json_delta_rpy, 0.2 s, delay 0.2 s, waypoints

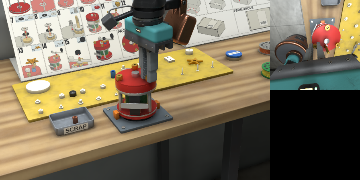R 545 299 119, 0 0 -100, 99 -16 0, 13. Base. Camera -62 898 515, 66 -60 -45, -69 -73 -3

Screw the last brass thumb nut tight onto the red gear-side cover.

{"arm": {"position": {"x": 0.7, "y": -0.8, "z": 0.4}, "rotation": {"roll": -0.1, "pitch": 0.0, "yaw": -2.9}, "grip": 0.21}, "base": {"forward": -0.1, "left": 0.0, "turn_left": 0.0}}
